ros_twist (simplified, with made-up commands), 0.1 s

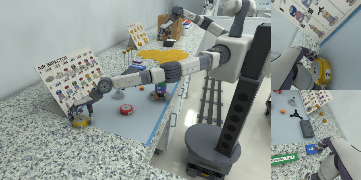R 540 51 262, 0 -1 -100, 41 91 -1, 63, tips 15 8 124, 24 86 125, 6 86 125, -10 40 66, -22 39 59. L 405 936 24, -16 40 -90, -82 -57 -10, 81, tips 15 2 124, 24 -95 126, 7 -95 126, -10 -40 66, -22 -40 59. Base. Camera -247 1220 567, 60 -63 -49, -72 -69 0

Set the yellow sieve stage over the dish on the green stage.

right_twist: {linear: {x: 0.000, y: 0.000, z: 0.000}, angular: {x: 0.00, y: 0.00, z: 0.00}}
right_gripper: {position: 0.063}
right_thumb: {thumb_x: 0.000, thumb_y: 0.000, thumb_z: 0.000}
right_index: {index_x: 0.000, index_y: 0.000, index_z: 0.000}
right_middle: {middle_x: 0.000, middle_y: 0.000, middle_z: 0.000}
right_ring: {ring_x: 0.000, ring_y: 0.000, ring_z: 0.000}
right_little: {little_x: 0.000, little_y: 0.000, little_z: 0.000}
left_twist: {linear: {x: 0.000, y: 0.000, z: 0.000}, angular: {x: 0.00, y: 0.00, z: 0.00}}
left_gripper: {position: 0.082}
left_thumb: {thumb_x: 0.000, thumb_y: 0.000, thumb_z: 0.000}
left_index: {index_x: 0.000, index_y: 0.000, index_z: 0.000}
left_middle: {middle_x: 0.000, middle_y: 0.000, middle_z: 0.000}
left_ring: {ring_x: 0.000, ring_y: 0.000, ring_z: 0.000}
left_little: {little_x: 0.000, little_y: 0.000, little_z: 0.000}
cmd_vel: {linear: {x: 0.000, y: 0.000}, angular: {z: 0.00}}
